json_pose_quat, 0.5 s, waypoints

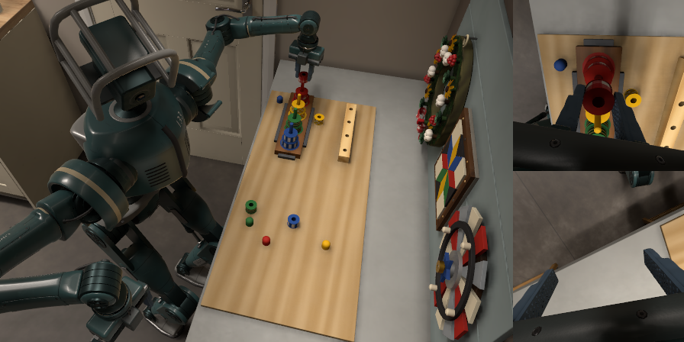R 291 -389 240, 0 0 -100, 0 100 0, 110. L 232 624 157, -1 0 -100, 100 5 -1, 35. Base. Camera 660 -532 1121, -30 56 -78, 88 48 0
{"right": {"position": [0.291, -0.389, 0.240], "rotation": [0.000, 0.000, -1.000, 0.000], "gripper": 0.110}, "left": {"position": [0.232, 0.624, 0.157], "rotation": [0.003, -0.691, -0.723, 0.001], "gripper": 0.035}, "base": [0.000, 0.000, 0.000]}

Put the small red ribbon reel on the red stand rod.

{"left": {"position": [0.231, 0.624, 0.119], "rotation": [0.003, -0.690, -0.724, 0.000], "gripper": 0.000}}
